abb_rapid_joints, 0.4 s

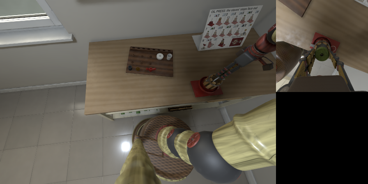R joints 27 -4 25 96 0 62 -72, 472 -225 231, 1 0 -100, 71 -71 0, 55. Torso joints 174. Base. Camera 30 202 779, 35 8 -93, 23 -97 0
MoveAbsJ [27.4,-3.5,24.5,96.2,0.5,62.4,-72.5], vmax, fine, tool0;
g_MoveTo 55.4;
Set_torso [173.7];
Set_base [0.0,0.0,0.0];

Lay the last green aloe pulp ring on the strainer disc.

MoveAbsJ [27.4,-3.5,24.9,96.6,0.5,61.7,-72.5], vmax, fine, tool0;
g_MoveTo 52.7;
Set_base [0.0,0.1,0.0];
